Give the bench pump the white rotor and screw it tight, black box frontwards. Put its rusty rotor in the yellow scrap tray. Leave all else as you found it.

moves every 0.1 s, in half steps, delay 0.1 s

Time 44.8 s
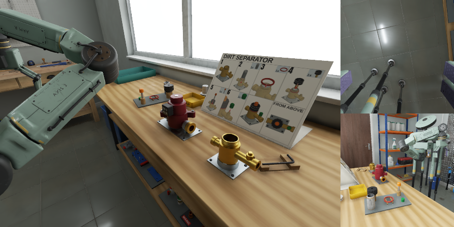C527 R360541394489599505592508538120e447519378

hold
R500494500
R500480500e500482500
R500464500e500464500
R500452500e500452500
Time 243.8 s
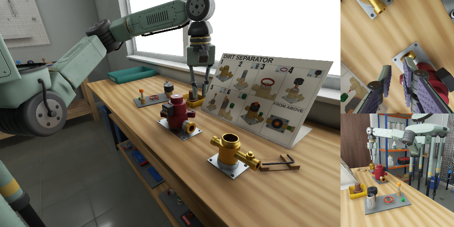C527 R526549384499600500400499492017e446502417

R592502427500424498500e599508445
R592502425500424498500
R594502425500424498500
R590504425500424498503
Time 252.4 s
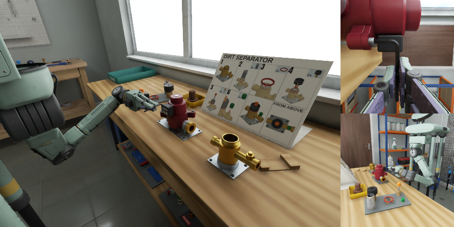C527 R476569407571500429500400500005e373604391

hold
hold
hold
hold
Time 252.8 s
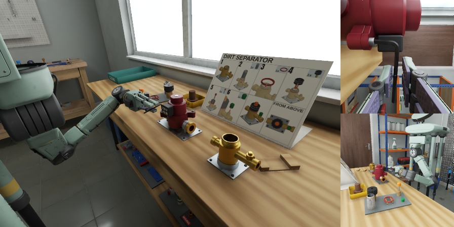C527 R476569407571500429500400500023e373604391

hold
R498500504
R485500517
R472500529502500502500
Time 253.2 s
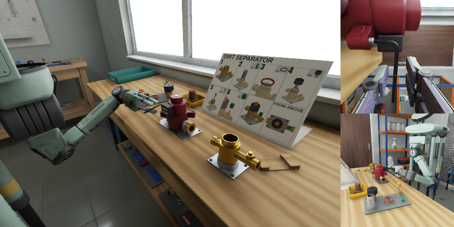C527 R476569407571500429500400500026e373604392

R470492528519500517500
R479482519536498532497
R490476505550498543500
R498476496555496547500
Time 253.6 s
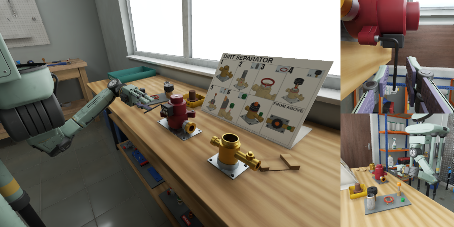C527 R470567412570522432515403484023e366589402

R505476490557496549500
R507478488557496549500
R509480484557496549500
R511484483557496549500
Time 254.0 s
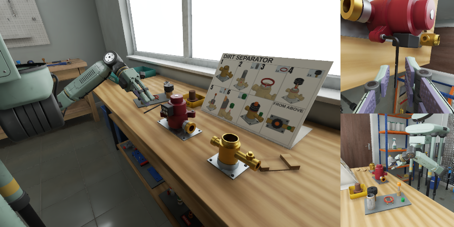C527 R471562410554569452547428450023e363559416

R513486481557496549497
R515490479555496547500
R515494479557496547500e591346527
R515496479554496545500e605356514
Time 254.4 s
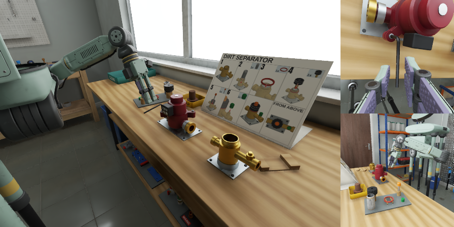C527 R474560406525596487567473431020e376525424

R511496487535498528500
R504498496513498511500
hold
hold
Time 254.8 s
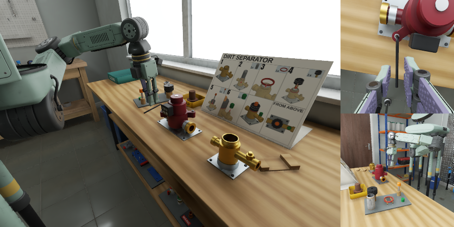C527 R476559404507599508571501430020e386512425

hold
hold
hold
R500502500
hold
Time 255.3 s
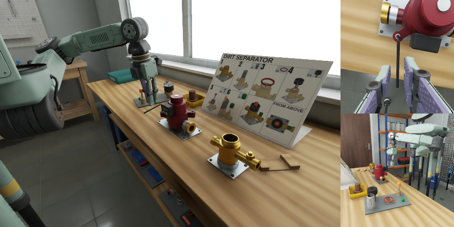C527 R476559404507599508571500430020e386513425

hold
hold
R502518500500502500500
R502536502
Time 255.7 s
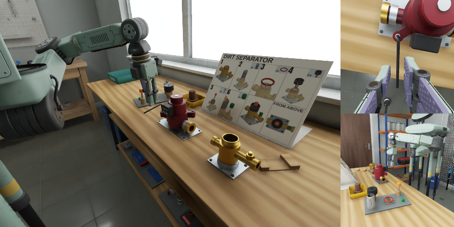C527 R476561404507599507571500429020e386513425

R504546504500502500500
R502542504
R502526500
hold
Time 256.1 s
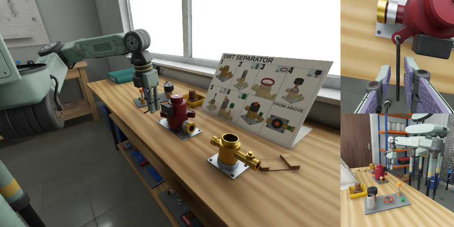C527 R477569405507599507570500429020e386517426

R500500500
R500500500500500500480
hold
R500500500
hold
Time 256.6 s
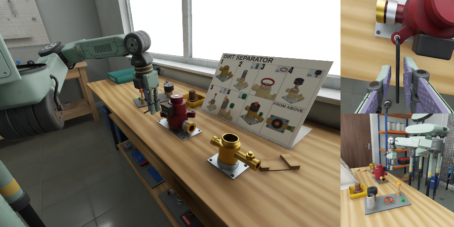C527 R477569405507599507570500429012e386517426

hold
hold
hold
hold
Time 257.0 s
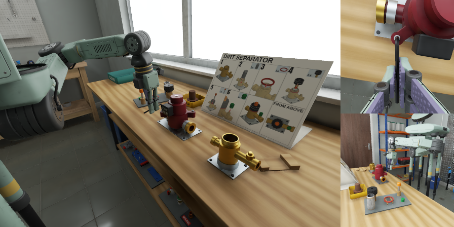C527 R477569405507599507570500429004e386517426

hold
hold
R502496502492500508500
R504492506485506515500
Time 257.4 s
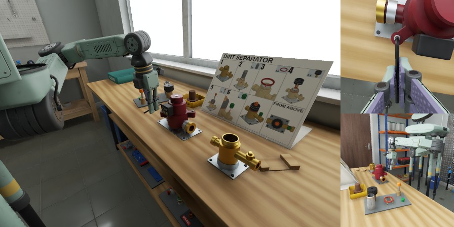C527 R477569405507600507570500429004e387517426

R497494514489530513500
R491498522498556506500
R489500525500568500500
R490502528502570500500e488512499
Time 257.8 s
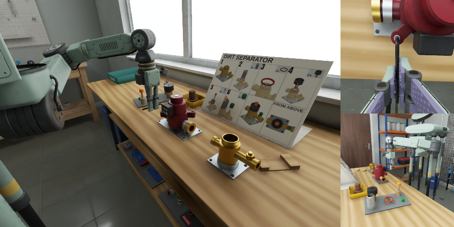C527 R476568408500600499549500413004e388521427

R494502528502572498500e484498495
R496502528502572498500e490502497
R500500528500572500500e496510502
R504500528502572500500e498492498
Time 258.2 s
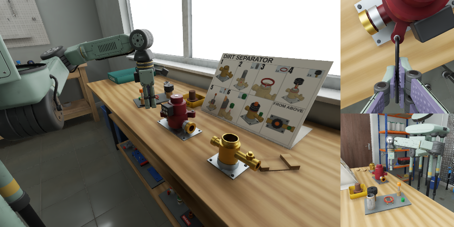C527 R474568413500600499500499400004e386522427

R509500527502570500500e502488498
R511500525502570500500
R515500523502568500500
R517500523502568500500e512488501
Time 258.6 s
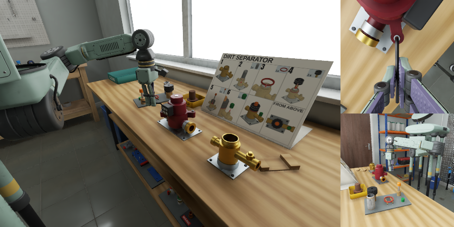C527 R475568419500600499454499411004e387522428

R519500519502568500500e512484501
R521500517502568498500e518496503
R523500515502566498500e522510507
R523500513502564498500e526518509
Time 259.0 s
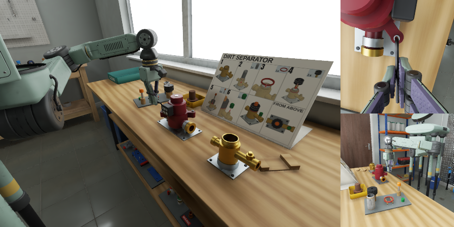C527 R478568423500600499419499441004e390521428

R526500509502564500500e526504507
R526500507502562500500e522482501
R528500504502562498500e522480499
R528500502502560498500
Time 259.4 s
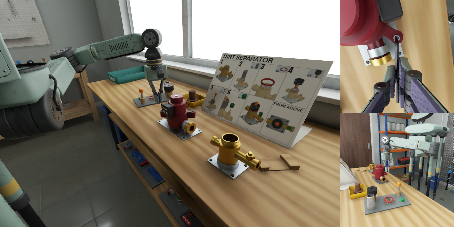C527 R483568425499600499402499478004e394520429

R526498499502556498500
R526498497502556498500
R526498495502554496500
R526498493502552496500
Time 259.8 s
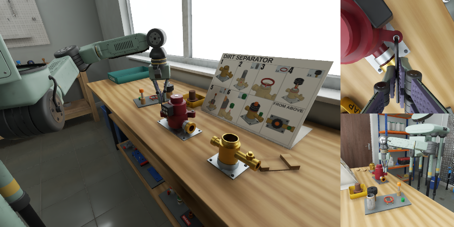C527 R487568425499600499401499513004e399522430

R525498491500548498500
R525498489500546498500
R523498487500544496500
R521498487500542496500e514488499
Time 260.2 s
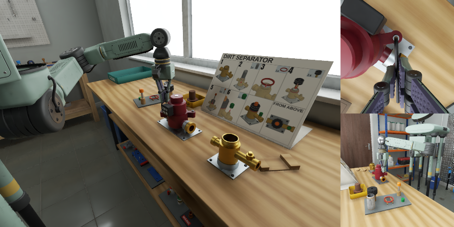C527 R490568424498600499409499541004e402523431

R519498487500536496500e506476496
R517498487500532496500e506478496
hold
hold
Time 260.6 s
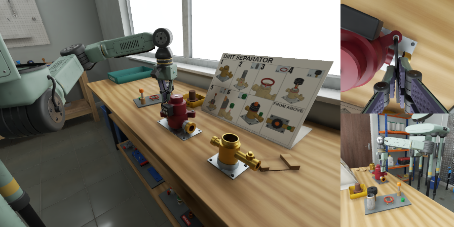C527 R492568423499600500418499557004e403519430

hold
R500498498500484498500
R490498503500464498500
R490498503500470498500
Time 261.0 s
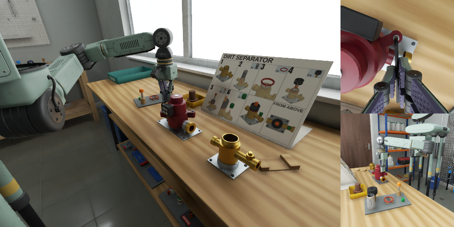C527 R491568424499600500414499551004e402518430

R496496502
R500490500500496500500
R498484500500492500500
R484488503500460500500
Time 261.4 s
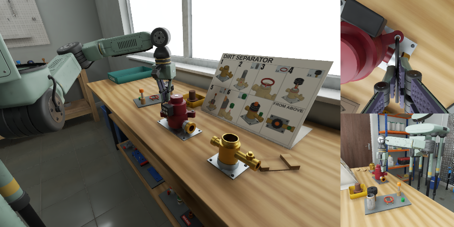C527 R491567424500600500409500542004e401517429

R469494508500424500500
R462500506500406500500
R462500500498402500500
R462500492498400500500
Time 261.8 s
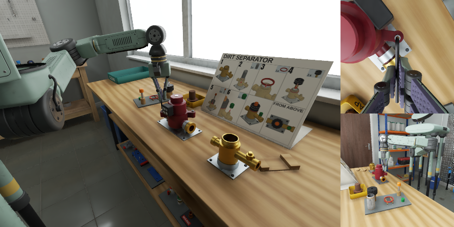C527 R484566425500600500400500491004e393513427

R465500488500406500500
R478504491500440502500
R494508496
R502512500
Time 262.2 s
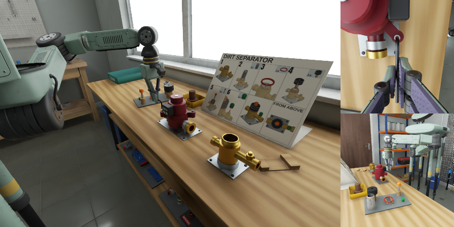C527 R479566423500600500419500442004e389509424

R500510500500502500500
R500504500
hold
hold
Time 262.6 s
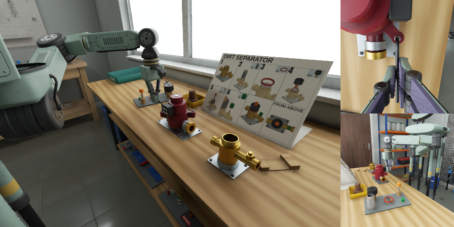C527 R479567423500600499418500442004e389509425

R512504507502524500500
R521504511502548500500
R523506511500552500500
R520504507502542500500
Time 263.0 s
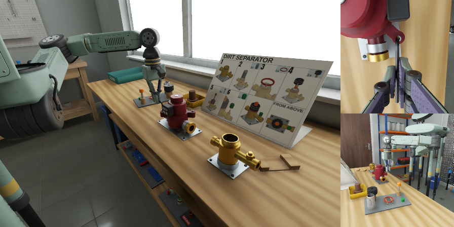C527 R482567424500600499408500460004e392512426

R514504503502532500500
R512504503502526500500
hold
R502504500502506500500
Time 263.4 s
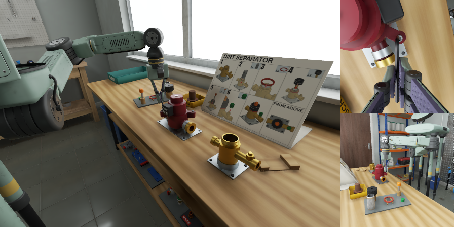C527 R484567425500600499402500481004e394514427

hold
hold
R496504500500496500500
R492502498500492500500
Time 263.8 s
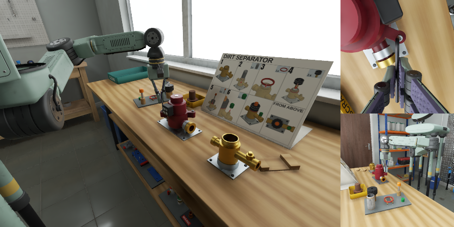C527 R484567425500600500402500481004e394514427

R492502498
R496500500502498500500
R498494500
R498486500500494500500
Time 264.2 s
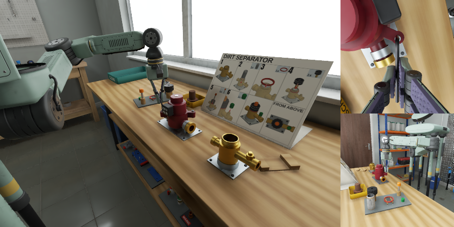C527 R483567425500600500403500478004e392513427

R486488493500460500500
R473494488500424500500
R467500480500406500500e467480484
R469500476498404500500e473492488
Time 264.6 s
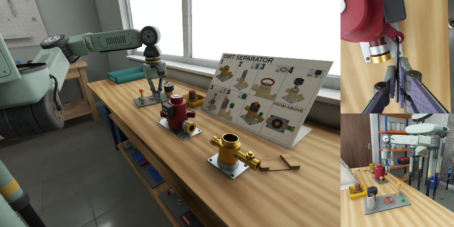C527 R479566423500600501417501445004e388509424

R476500471498402500500e478494491
R482498469500402500500e486502495
R488500463500402502500e492494496
R492500464498402502500e500500500
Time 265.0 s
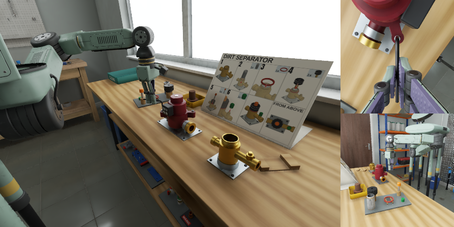C527 R475566417500600501471501404004e384508423

R500500462498400500500e504490498
R506500462500400500500e512502505
R514500465500402500500e522502507
R518502467500406500500e527512512
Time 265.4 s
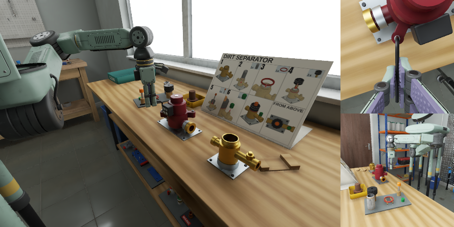C527 R475566409500600500540500408004e386508423

R513504481500440500500e520510509
R504508492
R500510500
R500510500
